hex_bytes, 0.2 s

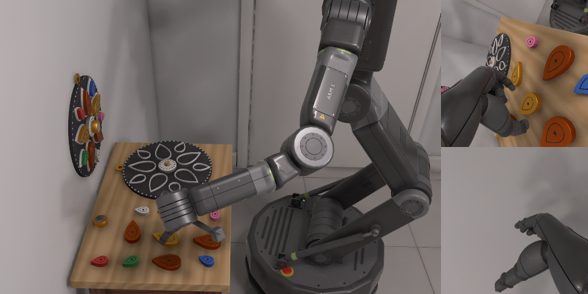R -152 373 1486, -80 20 -56, -59 -11 80, 96, tips 15 -12 123, 21 106 124, 4 106 125, -13 107 122, -28 104 102. L -123 879 824, -40 91 13, -29 1 -96, 40, tips 15 -9 124, 15 -85 125, 6 -44 74, -10 -40 66, -22 -39 59. Base. Camera 1685, 0 61 79, 100 0 0

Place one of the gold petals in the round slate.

7FE8057FC8008008000008008008008008008008008008008008008008008008008077FD80C800800800933800800800800800800800800800800800800800800800800800800
